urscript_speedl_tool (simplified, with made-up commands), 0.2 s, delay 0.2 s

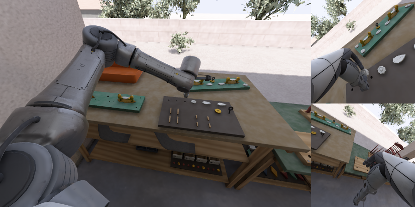R 612 227 82, 0 100 0, 49 0 87, 104, tips 9 -10 133, 25 112 135, 7 113 135, -11 113 131. L 176 410 596, 0 100 0, -17 0 -98, 12, tips 16 -31 122, 18 -69 123, 7 -48 68, -11 -47 60. Base. Head 29 39. Camera 481, 0 63 78, 100 0 0

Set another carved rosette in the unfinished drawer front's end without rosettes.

right: speedl(in_tool([0.000, 0.000, 0.000, 0.00, 0.00, 0.00]), a=5)
right: rq_move(0)
right: set_thumb([0.000, 0.000, 0.000])
right: set_index([0.000, 0.000, 0.000])
right: set_middle([0.000, 0.000, 0.000])
right: set_ring([0.000, 0.000, 0.000])
left: speedl(in_tool([-0.217, 0.014, -0.042, 0.01, 0.08, 0.04]), a=5)
left: rq_move(255)
left: set_thumb([0.000, -0.005, 0.001])
left: set_index([0.000, 0.000, 0.000])
left: set_middle([0.000, 0.000, 0.000])
left: set_ring([0.000, 0.000, 0.000])
set_base([0.000, 0.000, 0.00])
set_head([0.00, 0.00])
